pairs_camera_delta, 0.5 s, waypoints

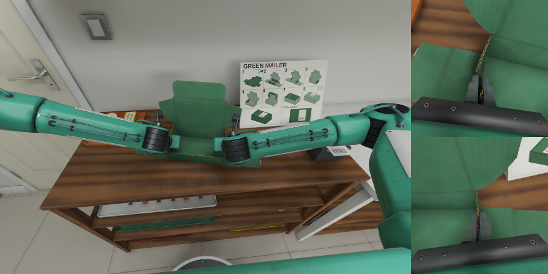R 82 14 664, -3 -9 100, 100 -3 3, 4. L -144 24 679, 3 8 100, 100 6 -4, 6. Base. Head -5 45. Camera 529, 0 -71 -71

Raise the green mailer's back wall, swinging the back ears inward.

R: position x=-3 y=+2 z=+1 rotation rx=-0.7 ry=-1.3 rz=-0.9 grip=+1 | L: position x=+2 y=+3 z=+7 rotation rx=+1.0 ry=-2.4 rz=+0.3 grip=-6 | base forward=+0 left=+0 turn_left=+0.0 | head pan=+0.6 tilt=-0.1
